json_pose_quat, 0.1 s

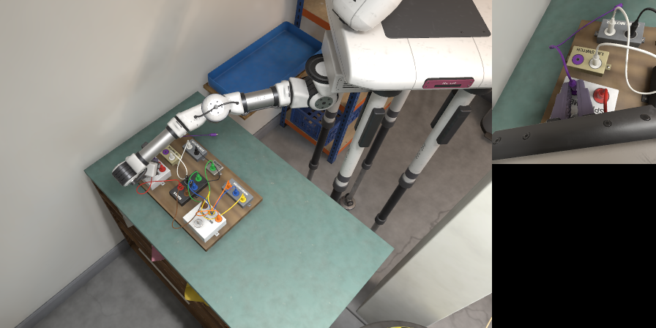R 841 87 85, -23 -67 -70, -94 33 0, 11. Base. Camera 561 946 1385, -5 -54 -84, -100 5 2
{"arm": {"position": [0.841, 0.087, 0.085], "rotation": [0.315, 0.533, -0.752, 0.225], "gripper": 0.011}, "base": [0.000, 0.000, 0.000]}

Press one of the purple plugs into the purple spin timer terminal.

{"arm": {"position": [0.841, 0.086, 0.069], "rotation": [0.312, 0.536, -0.753, 0.219], "gripper": 0.000}}
